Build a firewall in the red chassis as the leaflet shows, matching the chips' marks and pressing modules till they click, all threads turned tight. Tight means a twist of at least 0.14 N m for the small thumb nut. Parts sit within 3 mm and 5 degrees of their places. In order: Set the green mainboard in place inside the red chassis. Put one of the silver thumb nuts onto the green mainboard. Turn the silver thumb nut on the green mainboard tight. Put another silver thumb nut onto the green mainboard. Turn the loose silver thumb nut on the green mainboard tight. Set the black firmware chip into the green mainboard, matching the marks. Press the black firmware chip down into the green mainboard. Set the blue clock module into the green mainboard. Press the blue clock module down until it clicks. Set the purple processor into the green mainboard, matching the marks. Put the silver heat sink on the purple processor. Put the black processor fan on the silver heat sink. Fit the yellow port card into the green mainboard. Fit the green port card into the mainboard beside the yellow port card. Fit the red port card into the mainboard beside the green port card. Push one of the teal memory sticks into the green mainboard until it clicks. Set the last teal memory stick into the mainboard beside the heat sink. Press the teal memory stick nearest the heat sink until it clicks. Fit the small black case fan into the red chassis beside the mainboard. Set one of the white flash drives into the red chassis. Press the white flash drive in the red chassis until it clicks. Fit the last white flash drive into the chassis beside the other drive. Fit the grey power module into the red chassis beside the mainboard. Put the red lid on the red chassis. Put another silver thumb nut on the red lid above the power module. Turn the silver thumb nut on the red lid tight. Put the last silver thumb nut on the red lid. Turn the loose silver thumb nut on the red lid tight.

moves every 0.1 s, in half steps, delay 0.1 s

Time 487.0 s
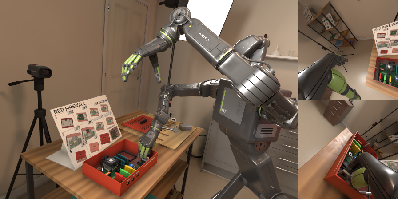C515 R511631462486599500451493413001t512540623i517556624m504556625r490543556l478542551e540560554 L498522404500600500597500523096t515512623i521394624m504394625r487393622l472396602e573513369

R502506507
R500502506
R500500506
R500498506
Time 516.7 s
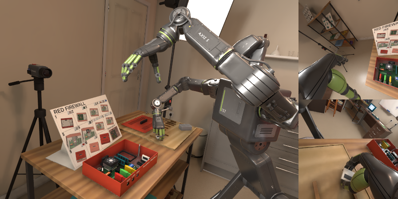C515 R534634531509600502515501401032t516522624i524568625m507569626r490543556l478542551e576549590 L497522404500600500597500523096t515512623i521394624m504394625r487393622l472396602e573513369

Rt502511498i499495499
Rt502512498i499494499m500494498
Rt502514497m500493498
R503500500t501514497
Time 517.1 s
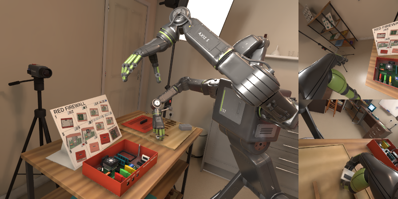C515 R534634531509600502515501401032t517522625i524568626m507569626r490543556l478542551e576549590 L497522404500600500597500523096t515512623i521394624m504394625r487393622l472396602e573513369

R503502500
Ri499493498
hold
hold
Rt500507499i500497500m500497499
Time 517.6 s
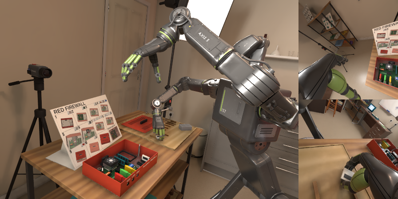C515 R534634531509600502515500401032t517522624i524568625m507569626r490543556l478542551e576549590 L497522404500600500597500523096t515512623i521394624m504394625r487393622l472396602e573513369

Rt500501500i500500501m500500501
Rt500498500i500502500m500502500
Rt500496500i500504500m500504500
Rt500493500i500510500m500509499r500499502l500499501
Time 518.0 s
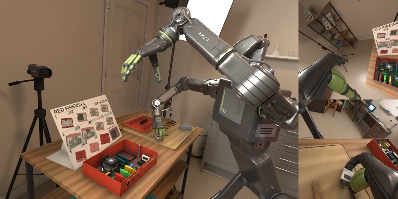C515 R534634531509600502515500401035t516520625i524569626m507571626r490543556l478542551e576549590 L497522404500600500597500523096t515512623i521394624m504394625r487393622l472396602e573513369

Rt499494500i500511500m500507500r500500504l501497503
Rt499498500r500499503l500499504
Ri500501500m499500500r500498506l500499503
Rr500498505l500501504
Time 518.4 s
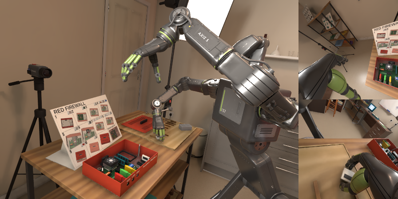C515 R534635531509600502515501401049t516515625i524580625m507578626r490542560l478540554e576549590 L497522405500600500597500523096t515512623i521394624m504394625r487393622l472396602e573513369

Rr500500504l501499505
R501492499i500499500r500500502
R501482499r500500502
R501468499
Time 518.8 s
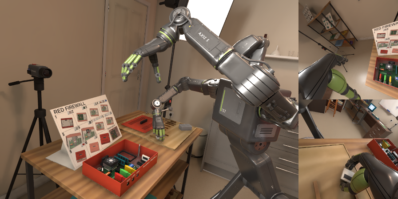C515 R534634531509600502515501401047t516516625i524578626m506577626r490541565l479539559e576549590 L497522404500600500597500523096t515512623i521394624m504394625r487393622l472396602e573513369

R501456499
R503452500
R504454498
R501466499
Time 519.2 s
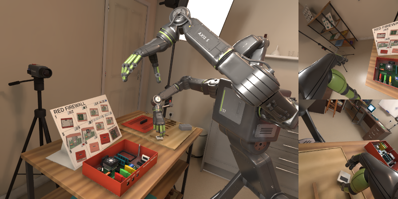C515 R534625531509600502515501401047t516516625i524578626m506577626r490541566l479539559e579546591 L497522404500600500597500523096t515512623i521394624m504394625r487393622l472396602e573513369

R501484499
hold
hold
hold
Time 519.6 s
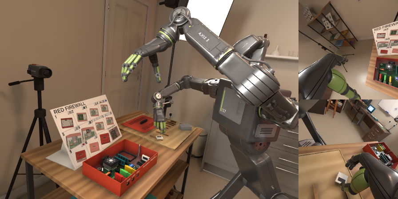C515 R534622531509600502515501401047t516516625i524578626m506577626r490541566l479539559e580546592 L497522404500600500597500523096t515512623i521394624m504394625r487393622l472396602e573513369

Ri500501500m500499499
Rt499494501i498508501m500490495
Rt499484501i495518501m499477480
Rt500476499i493523499m500470462
Rt500478497i494519497m500477458
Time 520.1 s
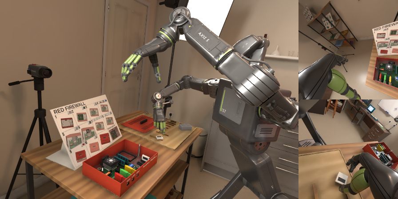C515 R534622531509600502515501401059t515501626i519595627m505554605r490541566l479539559e580546592 L497522405500600500597500523096t515512623i521394624m504394625r487393622l472396602e573513369

Ri496510497m501490470
hold
Rm500500495
hold
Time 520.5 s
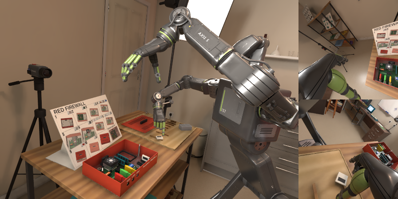C515 R534622531509600502515501401071t515488623i515603625m506544575r490541566l479539559e580546592 L497522404500600500597500523096t515512623i521394624m504394625r487393622l472396602e573513369

hold
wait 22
Re503512500 Le497500503
hold
hold
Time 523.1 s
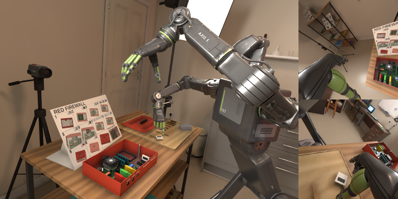C515 R534622531510599502515501401071t515488623i515604624m506544575r490541566l479539559e580547592 L497522404500600500597500523096t515512623i521394624m504394625r487393622l472396602e573513369

Re503512500 Le499500501
hold
Re504516498
hold
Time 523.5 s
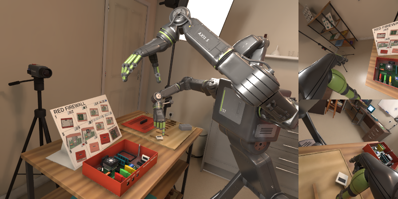C515 R534622531509600502515501401071t515488623i515604624m506544575r490541566l479539559e581550592 L497522404500600500597500523096t515512623i521394624m504394625r487393622l472396602e573513369

Re501512499
Re506516500
hold
Re504520498
